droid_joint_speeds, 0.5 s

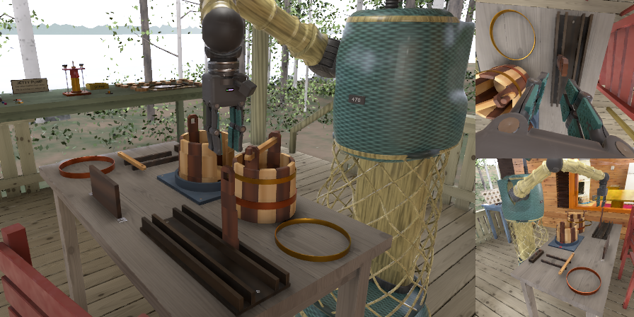R joints 118 11 58 80 -56 -73 -20, 822 72 1039, -2 0 -100, 97 -26 -2, 34. Torso joints 623. Base. Camera 1326 688 1271, -63 -71 -32, -75 66 1

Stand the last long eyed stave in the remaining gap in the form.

[-0.08, -0.11, 0.07, -0.18, -0.04, -0.07, -0.39, 0.69, 0.000, 0.000, 0.000, 0.000]
